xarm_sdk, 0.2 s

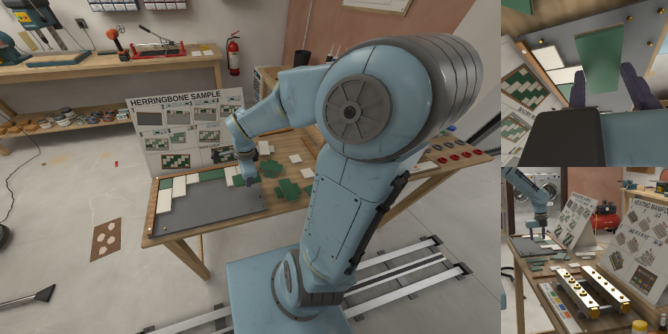R 401 85 87, 4 -1 -100, -100 0 -4, 48. Base. Head -15 47. Camera 17 165 534, 66 -17 -73, -25 -97 0
arm.set_servo_cartesian([400.6, 84.6, 86.8, -177.9, -0.7, -90.3])
arm.set_gripper_position(564)
base.move(0.0, 0.0, 0.0)
head.move(-14.6, 47.2)

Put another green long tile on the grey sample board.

arm.set_servo_cartesian([417.6, 147.3, 85.8, -176.4, -0.6, -90.3])
arm.set_gripper_position(449)
base.move(0.0, -0.2, 0.0)
